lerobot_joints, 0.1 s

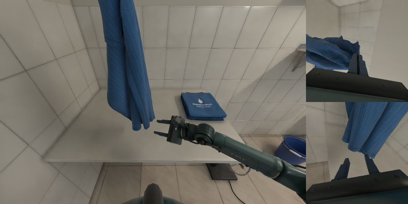R joints 38 44 -59 115 -129 29 -32, 474 -25 990, 50 77 -39, 81 -26 52, 45. L joints 146 15 -87 56 -97 92 -58, 525 128 1589, 87 7 -50, 50 -14 85, 4. Torso joints 458. Base. Head 0 36. Camera 117 0 1401, 81 0 -59, 0 -100 0
{"right_j1.pos": 37.7, "right_j2.pos": 44.4, "right_j3.pos": -58.8, "right_j4.pos": 115.1, "right_j5.pos": -128.5, "right_j6.pos": 28.6, "right_j7.pos": -31.5, "right_grip.pos": 41, "left_j1.pos": 146.0, "left_j2.pos": 15.4, "left_j3.pos": -87.0, "left_j4.pos": 55.6, "left_j5.pos": -97.2, "left_j6.pos": 91.7, "left_j7.pos": -58.2, "left_grip.pos": 3, "t1.pos": 457.6, "forward.pos": 0.0, "left.pos": 0.0, "turn_left.pos": 0.0, "pan.pos": 0.1, "tilt.pos": 36.0}

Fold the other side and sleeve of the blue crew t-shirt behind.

{"right_j1.pos": 32.5, "right_j2.pos": 41.4, "right_j3.pos": -53.2, "right_j4.pos": 118.3, "right_j5.pos": -136.5, "right_j6.pos": 34.9, "right_j7.pos": -20.6, "right_grip.pos": 41, "left_j1.pos": 146.0, "left_j2.pos": 15.4, "left_j3.pos": -87.0, "left_j4.pos": 55.6, "left_j5.pos": -97.3, "left_j6.pos": 91.6, "left_j7.pos": -58.0, "left_grip.pos": 1, "t1.pos": 456.9, "forward.pos": 0.2, "left.pos": 0.1, "turn_left.pos": 0.0, "pan.pos": 0.2, "tilt.pos": 36.1}
